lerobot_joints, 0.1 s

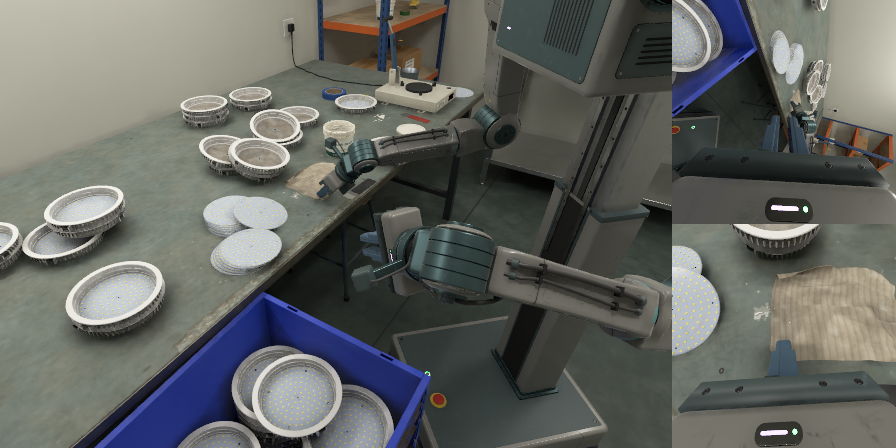R joints -12 5 97 -28 -59 -124, 458 -368 767, 46 -46 -76, -71 -71 0, 0. L joints -3 22 115 75 -80 -151, 462 172 1003, 24 -83 -51, 10 -50 86, 12. Torso joints 881. Camera 607 657 1412, -15 -79 -59, -98 19 -1
{"right_j1.pos": -12.0, "right_j2.pos": 4.8, "right_j3.pos": 97.0, "right_j4.pos": -28.2, "right_j5.pos": -58.6, "right_j6.pos": -123.5, "right_grip.pos": 0, "left_j1.pos": -2.6, "left_j2.pos": 22.1, "left_j3.pos": 115.3, "left_j4.pos": 75.4, "left_j5.pos": -80.2, "left_j6.pos": -150.9, "left_grip.pos": 11, "t1.pos": 880.6}

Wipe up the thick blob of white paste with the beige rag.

{"right_j1.pos": -13.2, "right_j2.pos": 3.1, "right_j3.pos": 98.4, "right_j4.pos": -29.2, "right_j5.pos": -59.1, "right_j6.pos": -124.1, "right_grip.pos": 0, "left_j1.pos": -2.6, "left_j2.pos": 22.1, "left_j3.pos": 115.3, "left_j4.pos": 75.4, "left_j5.pos": -80.3, "left_j6.pos": -150.8, "left_grip.pos": 11, "t1.pos": 880.2}
